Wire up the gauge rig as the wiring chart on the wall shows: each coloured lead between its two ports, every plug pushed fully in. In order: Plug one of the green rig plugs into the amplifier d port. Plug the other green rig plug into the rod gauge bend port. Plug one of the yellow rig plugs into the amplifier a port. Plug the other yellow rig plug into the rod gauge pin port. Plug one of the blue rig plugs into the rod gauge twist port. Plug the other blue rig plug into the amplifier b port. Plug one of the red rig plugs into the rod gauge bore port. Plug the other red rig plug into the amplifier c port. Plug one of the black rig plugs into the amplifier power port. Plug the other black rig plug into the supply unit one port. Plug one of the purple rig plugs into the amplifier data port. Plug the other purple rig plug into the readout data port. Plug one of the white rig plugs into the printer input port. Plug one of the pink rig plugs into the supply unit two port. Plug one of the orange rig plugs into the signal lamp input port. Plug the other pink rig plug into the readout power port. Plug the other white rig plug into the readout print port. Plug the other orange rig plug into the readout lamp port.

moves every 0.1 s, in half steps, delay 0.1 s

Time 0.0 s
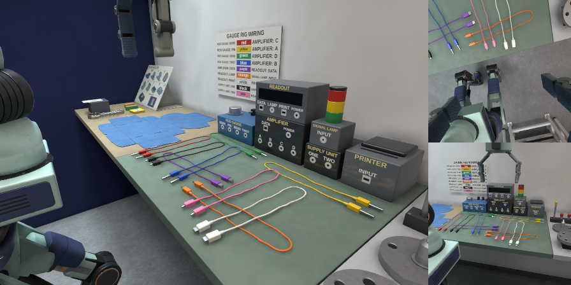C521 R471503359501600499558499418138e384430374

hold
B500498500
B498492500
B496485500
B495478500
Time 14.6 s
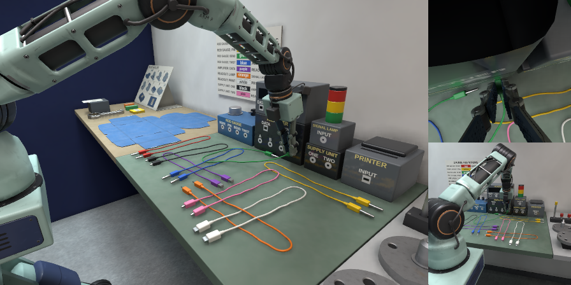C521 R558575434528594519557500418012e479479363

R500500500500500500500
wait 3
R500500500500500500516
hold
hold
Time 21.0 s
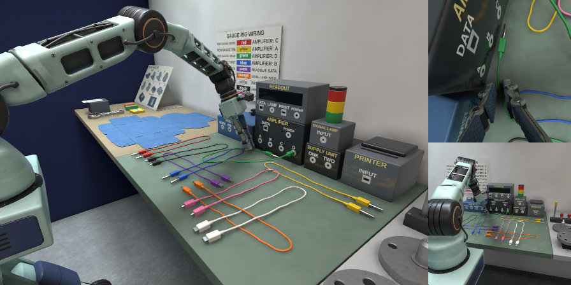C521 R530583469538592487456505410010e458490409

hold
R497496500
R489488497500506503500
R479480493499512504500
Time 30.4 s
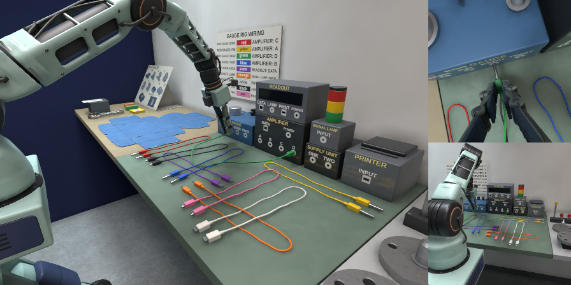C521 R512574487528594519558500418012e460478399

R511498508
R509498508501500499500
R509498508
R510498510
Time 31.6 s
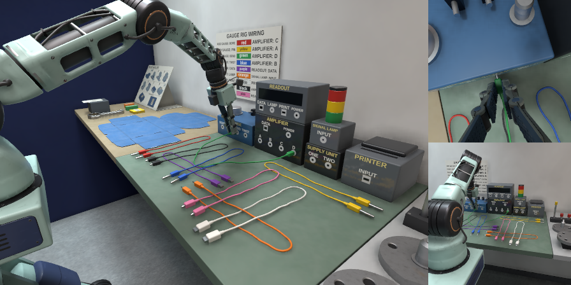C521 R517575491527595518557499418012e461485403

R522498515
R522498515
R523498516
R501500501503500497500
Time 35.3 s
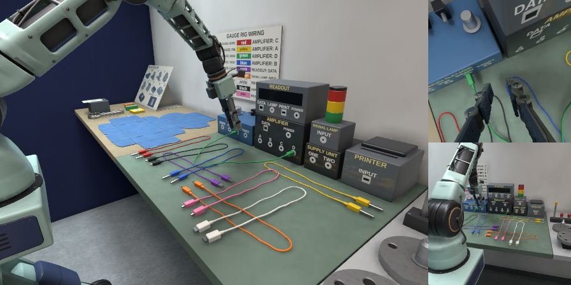C521 R520565470533593514539500408028e457465389

R548496432499528499500e509492476
R548496432499528499500
R549498431499528499500
R552498428499528499500
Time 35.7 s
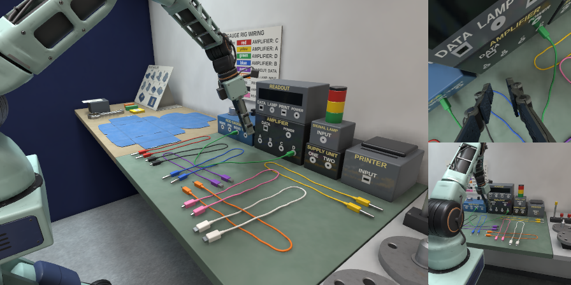C521 R530564455536593507518500402028e459463385

R552496428500530497500
R554496427500532497500
R554496424499530499500
R555496422499532499500
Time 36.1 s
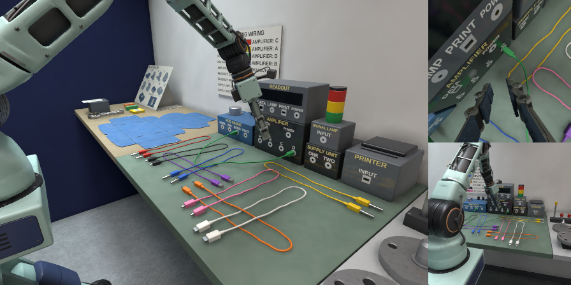C521 R540563441538593500498500400028e460463382

R556496424500532497500
R558496420500532497500e522514483
R559496418499534499500e525520482
R562496415499534499500e527524487
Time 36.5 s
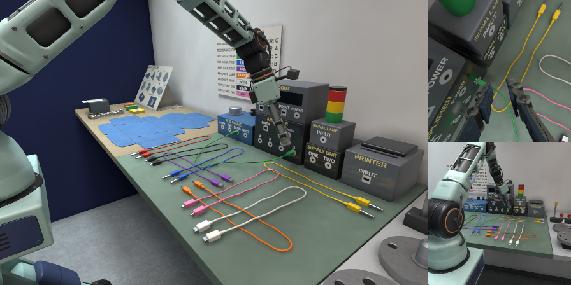C521 R554562422537592489471500404028e465466378

R563496417497534497500e527528490
R565496412497536497500
R565496412497538497500
R566504411498538496500
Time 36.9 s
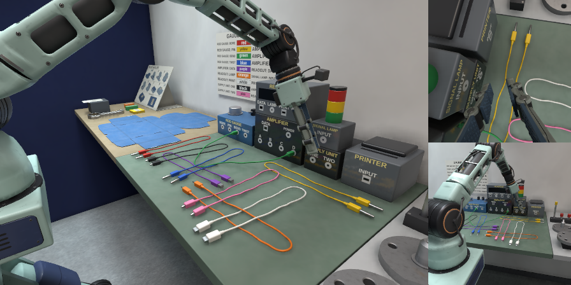C521 R567561403534592478447499415028e472474376

R565518415500536497500
R556534424499534499500
R545548438499530499500
R533548457499522499500
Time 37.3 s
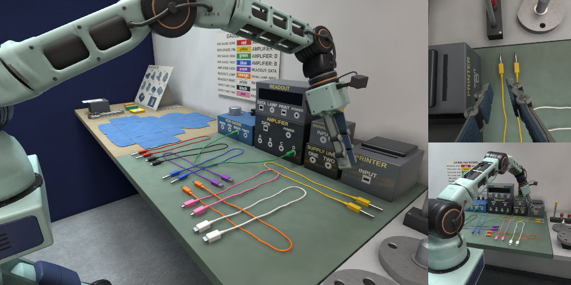C521 R579564387528591470428500430028e479486374

R522536471499514499500
R511520486499508499500
R504508496
hold
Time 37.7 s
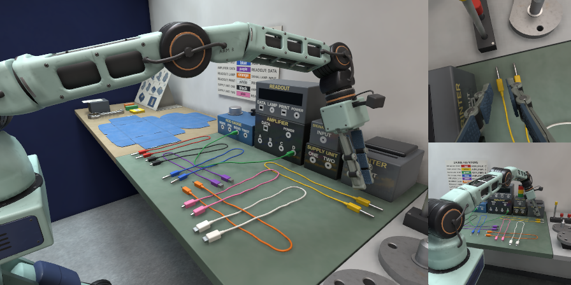C521 R584573380525591467420500440028e484502374

hold
hold
R500502500
R503510500500502500500
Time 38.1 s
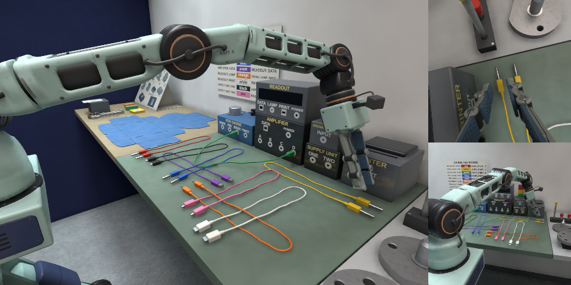C521 R584573380525591466420500440028e484502374

R503520500500504500500
R503534503500504500500
R504538501
R503536500499502499500
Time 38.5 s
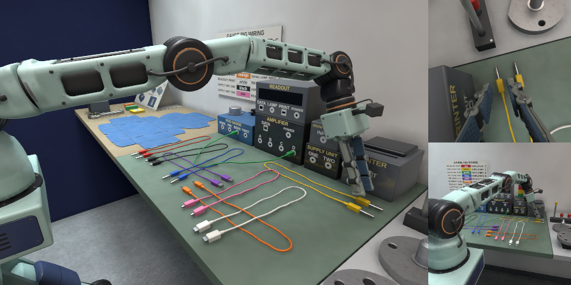C521 R585579380524591466419500442028e485509375

R500524500
R500510500
hold
hold
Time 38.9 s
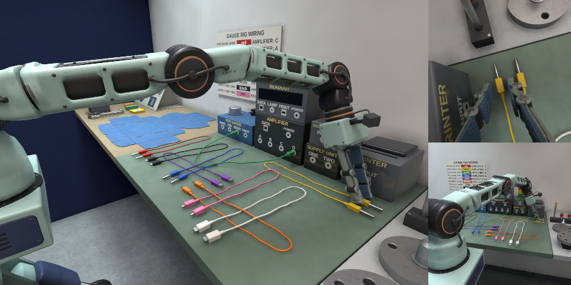C521 R585582380524590465418500442028e485510376

R500502500500500500472
hold
hold
hold
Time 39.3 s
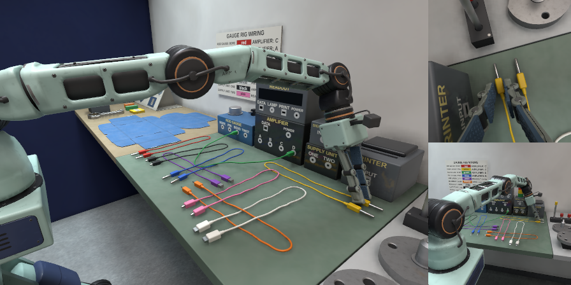C521 R585583380524590465418500442012e485511376

hold
hold
R500496500
R500482500
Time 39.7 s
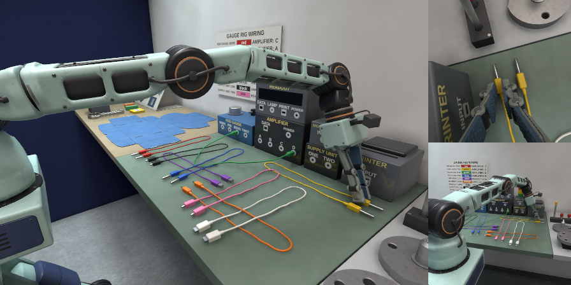C521 R585582380524590465418500442012e485511376

R500468500
R500462500
R500466500
R500480500
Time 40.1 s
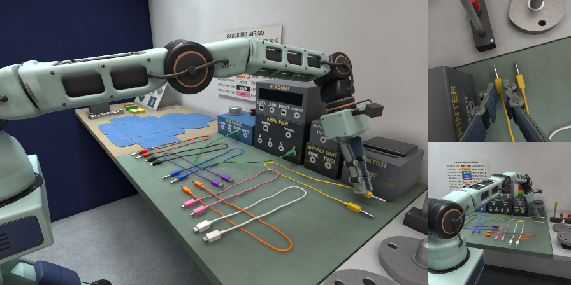C521 R585576380525590465418500442012e485508375

hold
hold
hold
R496484504500494500500
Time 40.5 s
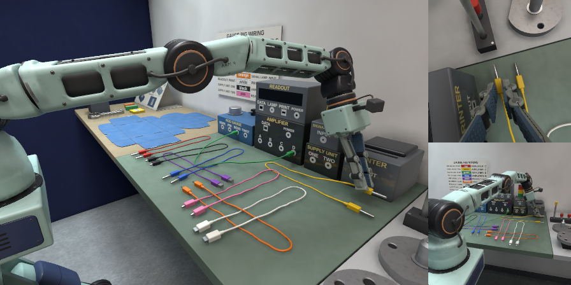C521 R585574380524590465418500443012e485508376

R492466509500486500500
R486438514501476499500
R482424519501470501500e471394475
R475414526501464501500
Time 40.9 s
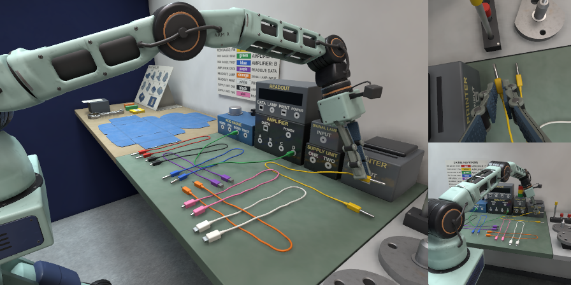C521 R582563383530590470429500430012e480488373

R467420537501458501500
R452446556500456500500
R438478571500456500500
R431502578500460503500
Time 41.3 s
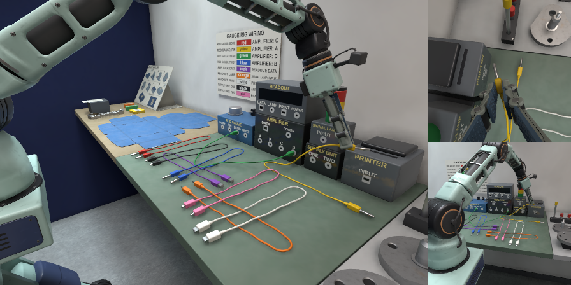C521 R572551394539590481455500411012e470467369

R428510578500462503500
R428514578501462501500
R431514575501462501500
R431514575501462501500
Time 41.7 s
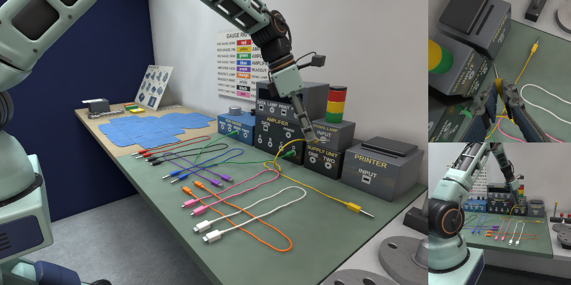C521 R557554411542590492482500402012e461458370

R432514576501462501500e480482498
R432514576500462503500
R435514574500464503500
R434514575501462501500
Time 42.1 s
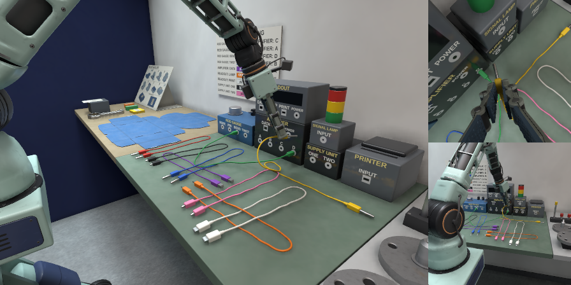C521 R543557428542591504511500401012e457455371

R432514576501462501500
R432514576501462501500
R435516574500464500500
R446524570500464500500e509510511
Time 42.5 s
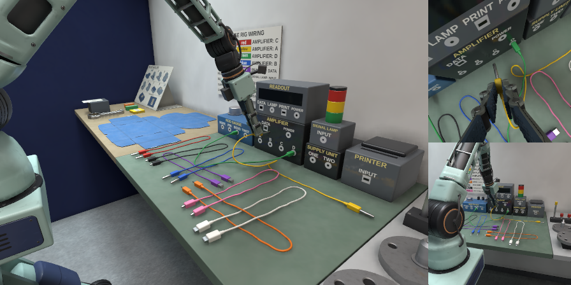C521 R528560445539591516538500408012e454453374

R459536569501466501500e521522512
R487548554501474501500e531534516
R509554537501484501500
R517546519503492500500
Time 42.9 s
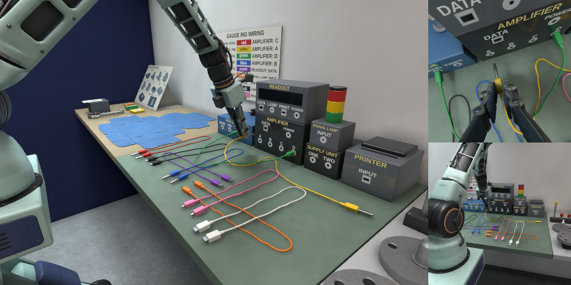C521 R524570456534591523555500417012e460460378

R516532510501494499500
R510516504
hold
R500500500
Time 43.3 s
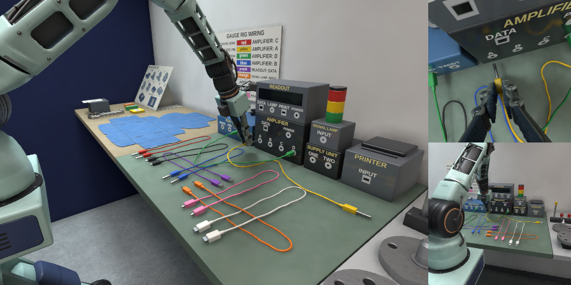C521 R527575458534591524558500418012e463464379

hold
hold
R503500503
R504500504
R506502506
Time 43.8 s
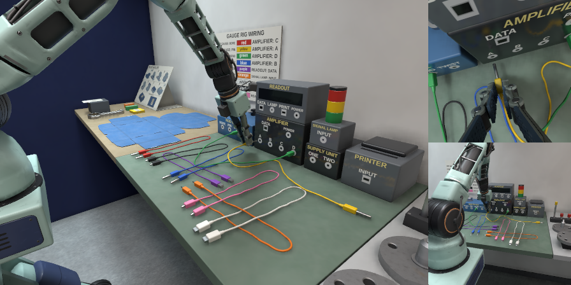C521 R527575458534591524558500418012e463464379

R507500504
R507500504
R507500504499500501500
R506500506
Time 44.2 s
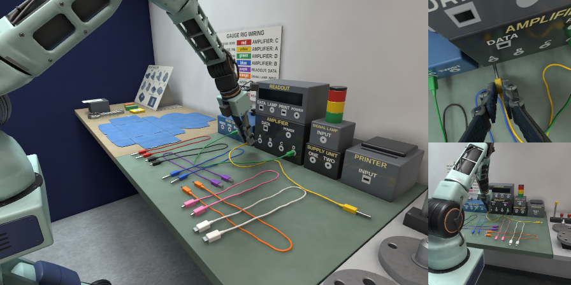C521 R528575459534591524558500418012e464466380

R509500505
R510500507
R510500507
R509500508
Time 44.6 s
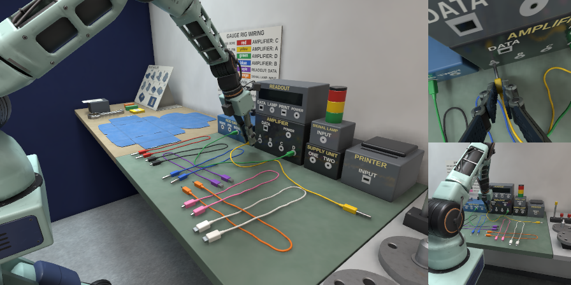C521 R530575460533591523558500418012e465467380

R510500510
R510498507
R510498507
R511498508
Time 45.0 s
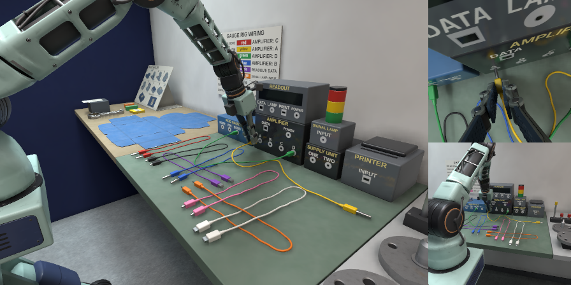C521 R532575462533591523557500418012e466470382

R513500510
R513500510
R513498510
R514500511
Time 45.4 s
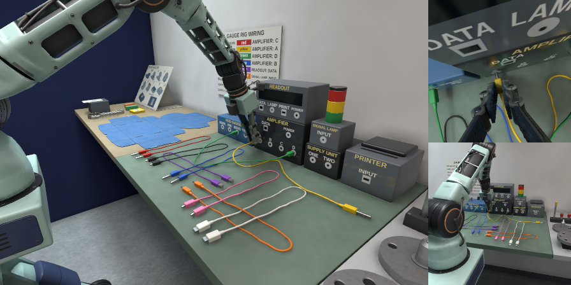C521 R533575463533592523557500418012e467471382

R516500512
R519500515
R519500515
R520500514
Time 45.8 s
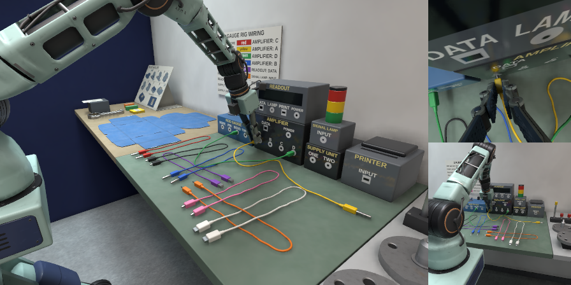C521 R535575464533592522557499418012e468473383

R522500515
R522500515
R524500518
R501502501503500497500
